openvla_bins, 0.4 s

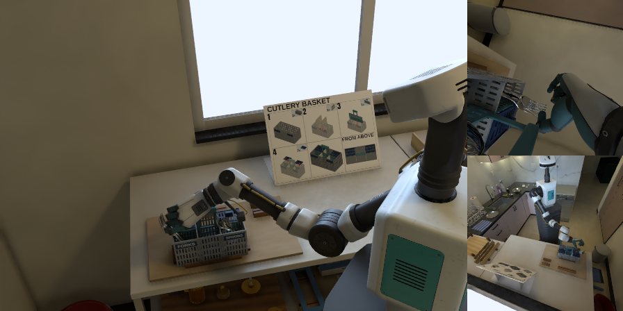R -184 194 1435, -75 25 62, -44 52 -74, 29, tips 16 17 107, 16 77 108, 7 44 74, -10 41 65, -22 39 59. Base. Camera 1129, -7 -82 -56

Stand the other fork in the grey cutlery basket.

123 67 89 128 94 111 76 128 128 128 128 128 128 128 128 128 128 128 128 128 128 128 128 128 128
